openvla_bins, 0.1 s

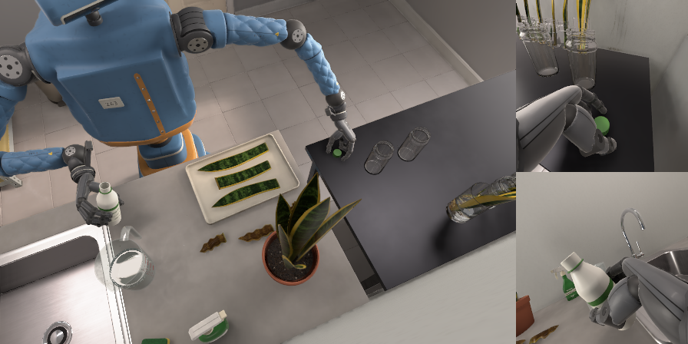R -418 107 926, 85 51 9, -30 64 -71, 37, tips 16 17 123, 26 69 125, 6 73 125, -15 76 121. L 317 -75 1299, -34 82 46, -88 -44 15, 32, tips 17 -13 124, 26 -79 125, 6 -43 75, -13 -41 66. Camera 1134, -1 -46 -89

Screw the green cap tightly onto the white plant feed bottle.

128 128 128 128 128 128 59 128 128 128 128 128 128 128 128 128 128 128 128 128 126 124 135 134 128 112 128 133 128 129 125 128 128 128 128 128 128 128
